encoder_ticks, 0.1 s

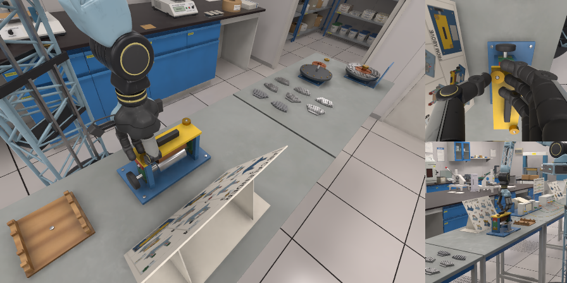R joints 49 60 22 124 84 -19 96, 483 -232 184, 0 0 -100, -80 60 -1, 24, tips 0 -21 175, 30 16 176, 0 27 179, -30 16 176. Torso joints 882. Camera 700 -562 626, -8 70 -71, 97 20 9
2610,2730,2302,3457,3005,1827,3135,24,0,-21,175,30,16,176,0,27,179,-30,16,176,882

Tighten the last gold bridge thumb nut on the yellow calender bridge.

2582,2719,2272,3458,3007,1856,2895,36,0,-30,175,30,25,177,0,31,178,-30,24,177,882
